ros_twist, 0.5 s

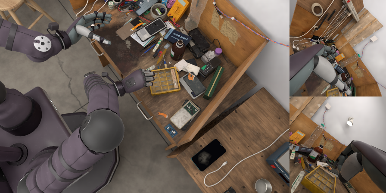R 613 -58 115, 74 -12 -66, 65 -15 75, 0, tips 22 46 89, 16 43 141, 6 35 80, -9 32 70, -22 32 63. L 543 121 311, 80 -55 -23, -51 -84 19, 114, tips 15 24 137, 21 -109 141, 4 -109 141, -13 -110 136, -28 -111 118. Camera 379 -331 961, 17 24 -95, 80 -60 0

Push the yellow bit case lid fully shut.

right_twist: {linear: {x: -0.027, y: 0.005, z: 0.071}, angular: {x: 0.01, y: -0.07, z: -0.01}}
right_gripper: {position: 0.000}
right_thumb: {thumb_x: 0.000, thumb_y: 0.000, thumb_z: 0.000}
right_index: {index_x: 0.000, index_y: 0.000, index_z: 0.000}
right_middle: {middle_x: 0.000, middle_y: 0.000, middle_z: 0.000}
right_ring: {ring_x: 0.000, ring_y: 0.000, ring_z: 0.000}
right_little: {little_x: 0.000, little_y: 0.000, little_z: 0.000}
left_twist: {linear: {x: 0.000, y: 0.000, z: 0.000}, angular: {x: 0.00, y: 0.00, z: 0.00}}
left_gripper: {position: 0.114}
left_thumb: {thumb_x: 0.000, thumb_y: 0.000, thumb_z: 0.000}
left_index: {index_x: 0.000, index_y: 0.000, index_z: 0.000}
left_middle: {middle_x: 0.000, middle_y: 0.000, middle_z: 0.000}
left_ring: {ring_x: 0.000, ring_y: 0.000, ring_z: 0.000}
left_little: {little_x: 0.000, little_y: 0.000, little_z: 0.000}
